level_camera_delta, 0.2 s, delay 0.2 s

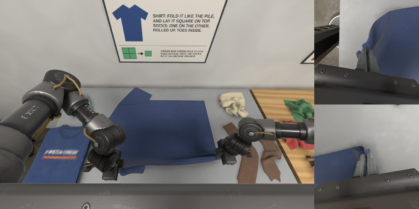R 333 746 185, 0 100 0, -1 0 -100, 5. L -181 673 114, 0 100 0, 1 0 100, 5. Base. Head 0 54. Camera 1623, 0 81 58, 100 0 0

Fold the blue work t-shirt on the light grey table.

R499485522500500500502 L500463562500500500502 E500500
